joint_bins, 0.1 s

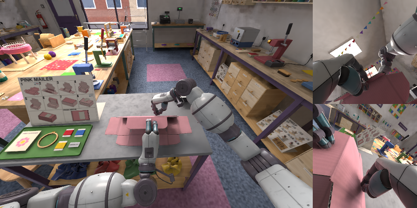R joints 63 27 -38 100 67 -76 -25, 703 -11 75, 2 9 -100, 34 94 10, 0, tips 20 55 151, 29 64 155, 7 61 153. L joints 49 37 -81 128 -83 -84 88, 545 17 155, 98 1 -20, -20 -1 -98, 0, tips 21 -47 153, 30 -66 154, 6 -67 154. Torso joints 484. Base. Head 0 42. Camera 196 0 604, 74 0 -67, 0 -100 0

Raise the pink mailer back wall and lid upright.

128 128 128 128 128 128 128 1 128 128 128 128 128 128 128 128 128 128 128 128 128 128 128 128 0 128 128 128 128 128 128 128 128 128 128 128 128 128 128 128
